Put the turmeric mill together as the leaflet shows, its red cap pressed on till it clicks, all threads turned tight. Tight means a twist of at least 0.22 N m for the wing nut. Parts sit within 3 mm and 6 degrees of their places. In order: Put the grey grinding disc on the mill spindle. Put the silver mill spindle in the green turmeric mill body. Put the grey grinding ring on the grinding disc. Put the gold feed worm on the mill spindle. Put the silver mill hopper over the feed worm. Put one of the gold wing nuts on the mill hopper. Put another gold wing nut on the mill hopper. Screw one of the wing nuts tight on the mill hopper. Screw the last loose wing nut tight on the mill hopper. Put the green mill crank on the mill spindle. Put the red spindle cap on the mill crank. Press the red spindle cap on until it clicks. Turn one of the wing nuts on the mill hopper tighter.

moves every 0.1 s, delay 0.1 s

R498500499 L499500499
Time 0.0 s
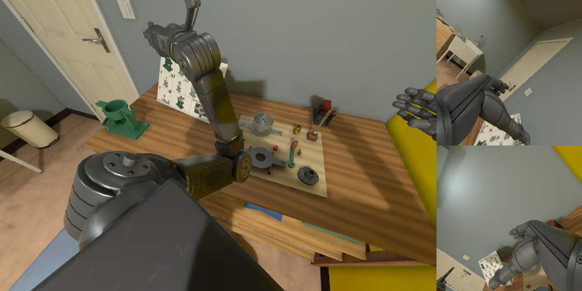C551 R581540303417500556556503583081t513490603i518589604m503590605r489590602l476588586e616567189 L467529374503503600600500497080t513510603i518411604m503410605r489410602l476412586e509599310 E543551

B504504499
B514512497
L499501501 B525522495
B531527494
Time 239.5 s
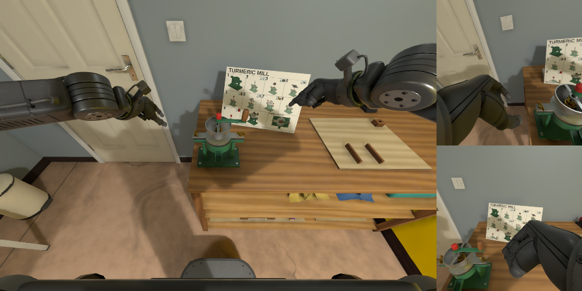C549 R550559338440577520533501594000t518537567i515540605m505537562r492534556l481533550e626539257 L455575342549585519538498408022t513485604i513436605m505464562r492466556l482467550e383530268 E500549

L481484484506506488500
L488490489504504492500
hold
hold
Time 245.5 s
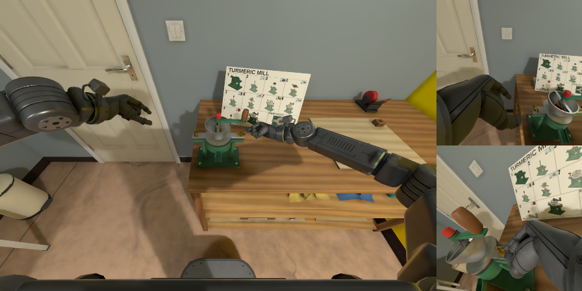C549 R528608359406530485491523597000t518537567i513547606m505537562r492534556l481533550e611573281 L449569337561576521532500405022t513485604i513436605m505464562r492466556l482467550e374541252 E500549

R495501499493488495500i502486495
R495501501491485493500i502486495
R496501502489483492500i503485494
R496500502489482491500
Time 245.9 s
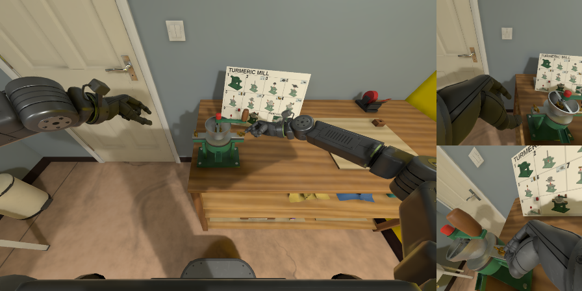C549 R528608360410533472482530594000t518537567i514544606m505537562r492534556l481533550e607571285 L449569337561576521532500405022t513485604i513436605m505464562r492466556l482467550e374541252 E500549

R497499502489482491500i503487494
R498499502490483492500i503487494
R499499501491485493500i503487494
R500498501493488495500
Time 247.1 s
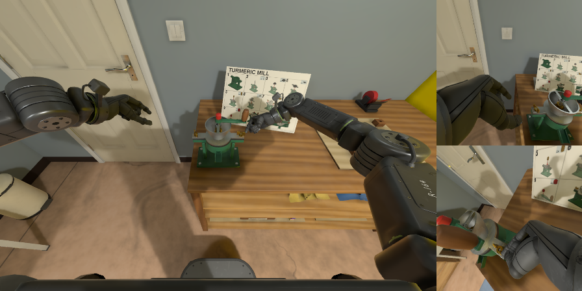C549 R528608362430537439461552576000t518536568i515534602m505537562r492534556l481533550e591567299 L449569337561576521532500405022t513485604i513436605m505464562r492466556l482467550e374541251 E500549

R494502490
R494503489i499501500
Ri499503501
Ri499504501
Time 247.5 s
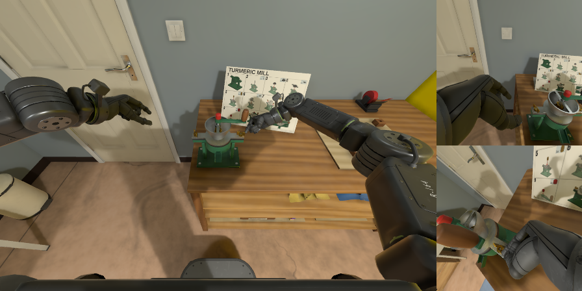C549 R528608361430537439461552576000t518536568i515536603m505537562r492534556l481533550e592567298 L449569337561576520532500405022t513485604i513436605m505464562r492466556l482467550e374541251 E500549

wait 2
R493504489i499504502
R492504489i499505502
R492504488
R491504487i499504501
hold
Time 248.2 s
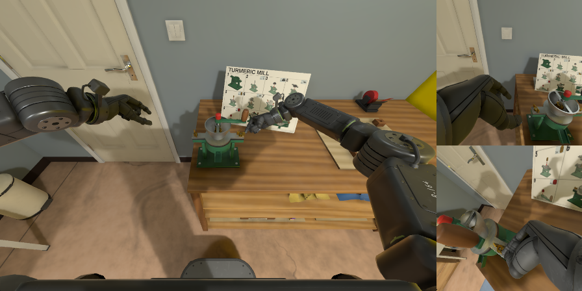C549 R528608361429537439462552576000t518537567i515537604m505537562r492534556l481533550e592567298 L449569337561576520532500405022t513485604i513436605m505464562r492466556l482467550e374541251 E500549

R491505487i499504501
Ri499505502
Ri498506502
hold
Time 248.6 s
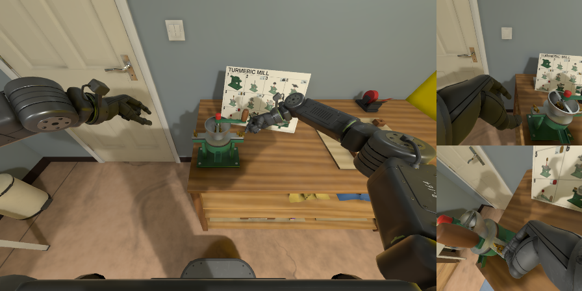C549 R528608361429537440462552576000t518537567i515537603m505537562r492534556l481533550e593567297 L449569336561576520532500405022t513485604i513436605m505464562r492466556l482467550e374541251 E500549

Ri499505502
hold
hold
R493503490i498505502
R496501493
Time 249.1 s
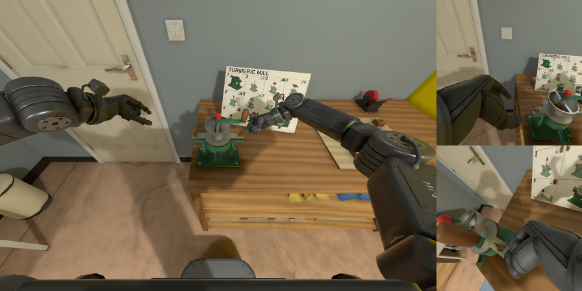C549 R528608361429537439462552576000t518537567i515538604m505537562r492534556l481533550e593567297 L449569336561576520532500405022t513485604i513436605m505464562r492466556l482467550e374541251 E500549

R503498503i498506502
R510495515
R517489520501501499500
R521484518503504498500i500498500
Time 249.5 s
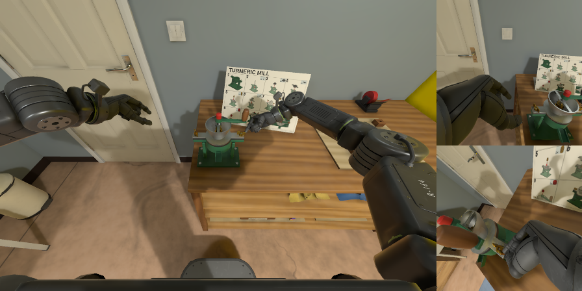C549 R530607364430537438461553576000t518537567i514543606m505537562r492534556l481533550e590567301 L449569337561576521532500405022t513485604i513436605m505464562r492466556l482467550e374541252 E500549

R522478502507508495500i501496499e522481491
R522472485511511493500
R522468472513514492500
R521467468513515491500
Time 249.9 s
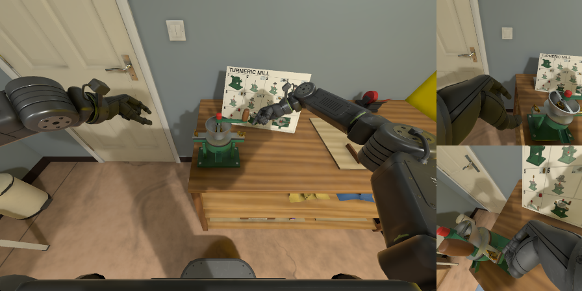C549 R537600367428545447470549582000t518537567i515541605m505537562r492534556l481533550e596561297 L449569337562576520532500405022t513485604i513436605m505464562r492466556l482467550e375541252 E500549

R520466468513516491500
R519467468514515491500
R519467468514515492500
R519467467514515492500
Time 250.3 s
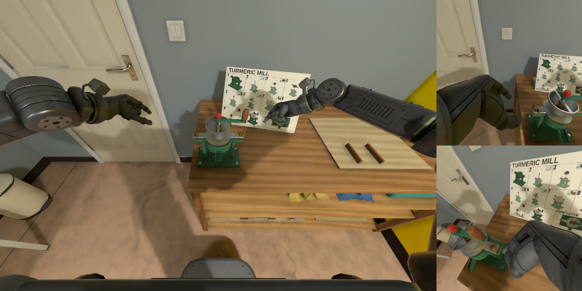C549 R545589357426560471492536593000t518537567i515540605m505537562r492534556l481533550e615551280 L449569337562576521532500405022t513485604i513436605m505464562r492466556l482467550e374541252 E500549

R519467467513515492500
R519467468513515491500
R519468469513515491500
R518470470512514491500
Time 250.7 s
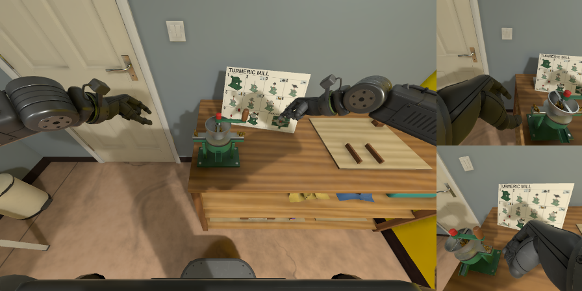C549 R552578347429571496514519597000t518537567i515540605m505537562r492534556l481533550e624547263 L449569337562576521532500405022t513485604i513436605m505464562r492466556l482467550e374541253 E500549

R515474474511512492500
R512479479509510494500
R508487487505506496500
hold
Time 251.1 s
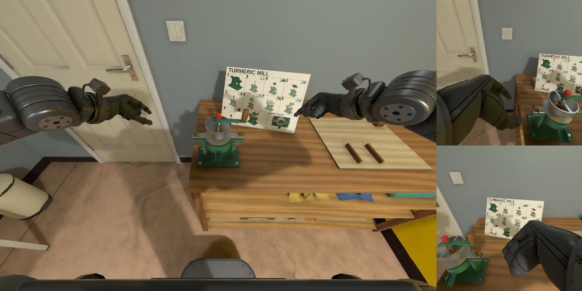C549 R558568339438576518530502595000t518537567i515540605m505537562r492534556l481533550e628548251 L449569337562576521532500405022t513485604i513436605m505464562r492466556l482467550e374541253 E500549

hold
hold
hold
hold
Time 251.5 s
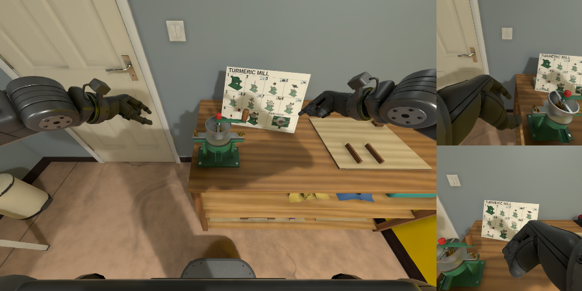C549 R559566337439577521532500595000t518537567i515540605m505537562r492534556l481533550e629548250 L449569337561576521532500405022t513485604i513436605m505464562r492466556l482467550e374541253 E500549

hold
R499501499
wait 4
Rt499500507i499507502
Rt498493525i498523504
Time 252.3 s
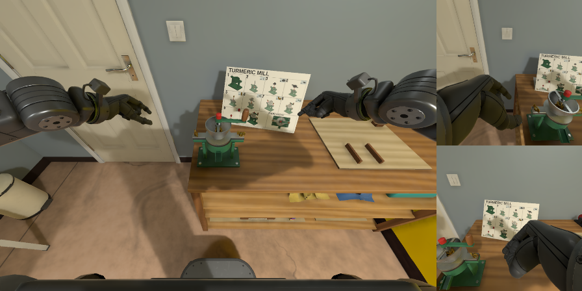C549 R559567337439577520532501595000t518537567i515541605m505537562r492534556l481533550e629548250 L449569337561576521532500405022t513485604i513436605m505464562r492466556l482467550e374541253 E500549

Rt496473536i498538501l501500500
Rt496457529i499541497
Rt497460514
Rt498474501i500517496
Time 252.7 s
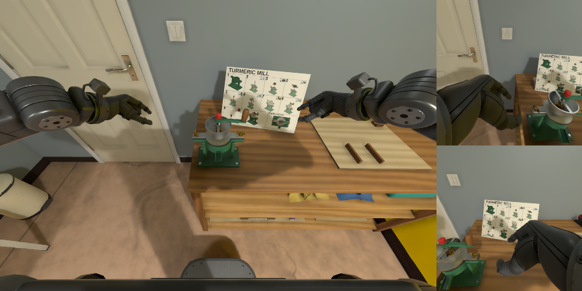C549 R559567337439577520532501595037t514507605i513577607m505537562r492534556l482533550e629548250 L449569337561576521532500405022t513485604i513436605m505464562r492466556l482467550e374541253 E500549

Rt499489498
hold
hold
hold
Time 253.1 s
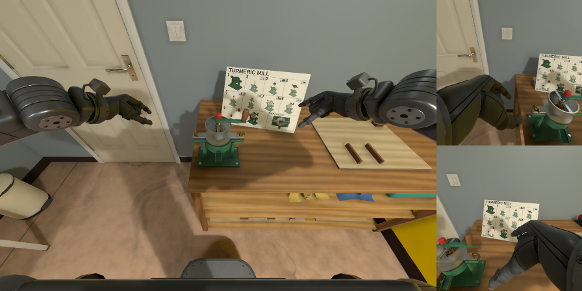C549 R559567337439577520532501595060t513490603i513589604m505537562r492534556l482533550e629548250 L449569337561576521532500405022t513485604i513436605m505464562r492466556l482467550e374541253 E500549

hold
hold
hold
hold
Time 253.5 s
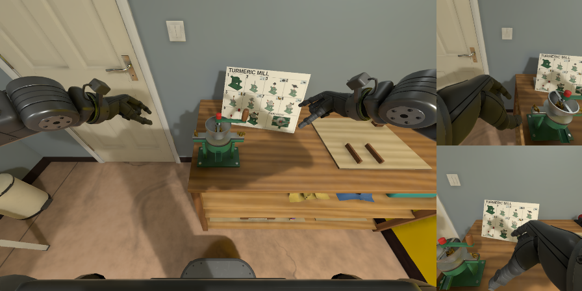C549 R559567337439577520532501595061t513490603i513589604m505537562r492534556l482533550e629548250 L449569337561576521532500405022t513485604i513436605m505464562r492466556l482467550e374541253 E500549

hold
hold
hold
hold
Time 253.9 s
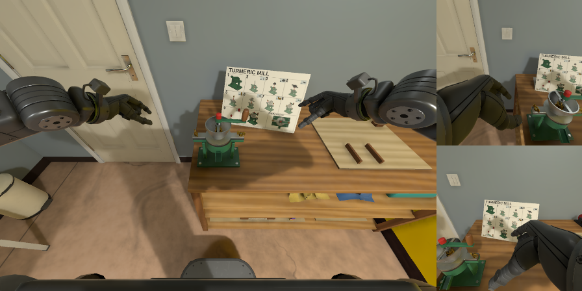C549 R559567337439577520532501595061t513490603i513589604m505537562r492534556l482533550e629548250 L449569337561576521532500405022t513485604i513436605m505464562r492466556l482467550e374541253 E500549

done
